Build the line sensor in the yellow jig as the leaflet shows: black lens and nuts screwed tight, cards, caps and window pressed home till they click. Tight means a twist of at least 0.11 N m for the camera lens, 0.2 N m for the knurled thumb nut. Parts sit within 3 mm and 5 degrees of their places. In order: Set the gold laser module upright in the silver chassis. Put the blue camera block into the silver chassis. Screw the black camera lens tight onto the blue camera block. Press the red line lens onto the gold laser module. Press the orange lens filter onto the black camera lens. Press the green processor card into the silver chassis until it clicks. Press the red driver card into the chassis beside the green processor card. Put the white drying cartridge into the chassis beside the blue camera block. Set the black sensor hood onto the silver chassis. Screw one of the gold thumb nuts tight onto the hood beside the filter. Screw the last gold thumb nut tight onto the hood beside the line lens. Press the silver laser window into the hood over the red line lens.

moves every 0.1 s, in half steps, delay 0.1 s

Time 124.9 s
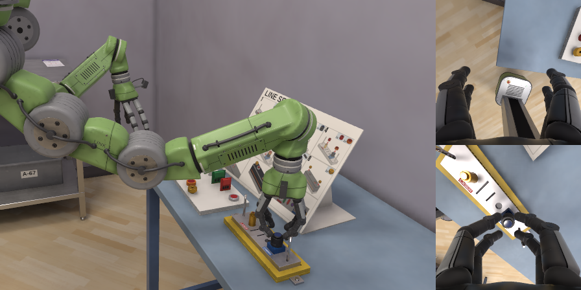C522 R543632451501600500599499487020t518482647i518518647m482518646r482481647e469590443 L437626587521598496556485419126t518574647i518426647m482426647r482574647e377598537

R497496499500390500500
R497500499500388500500
R497498499500390500500
R497498499500390500500
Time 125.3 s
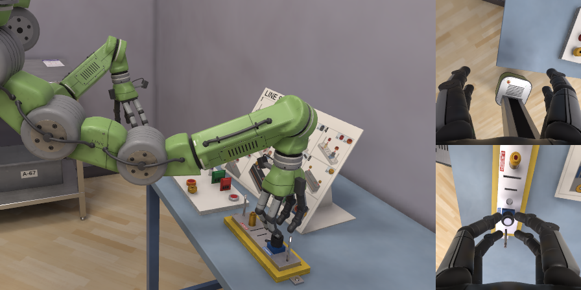C522 R543631451500600500577500564020t518482647i518518647m482518646r482482647e469588443 L437626588521598496556485419126t518574647i518426647m482426647r482574647e377598537

R497498499500388500500
R497498499500388500500
R497498499498390501500
R497498499500390500500
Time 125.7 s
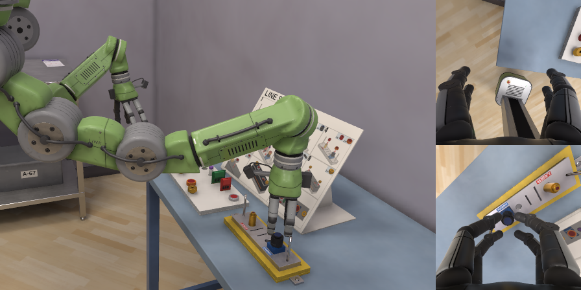C522 R543631451500600500504500600020t518482647i518518647m482518646r482482647e468586442 L437626587521598496556485419126t518574647i518426647m482426647r482574647e377598537

R498498501500390500500
R497498499500390500500
R497498499500390500500
R497498499500390500500
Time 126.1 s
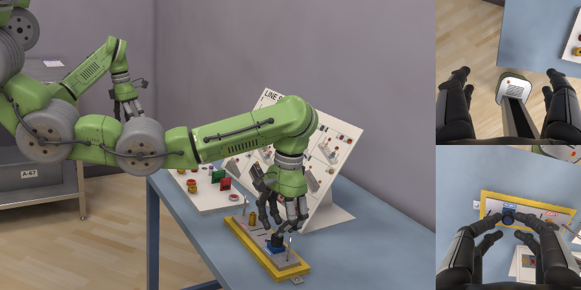C522 R543631451499600500429500571020t518482647i518518647m482518646r482482647e468583442 L437626587521598496556485419126t518574647i518426647m482426647r482574647e377598537

R497498499499390498500
R497498499499388498500
R496504500500414500500
R497514499500458500500
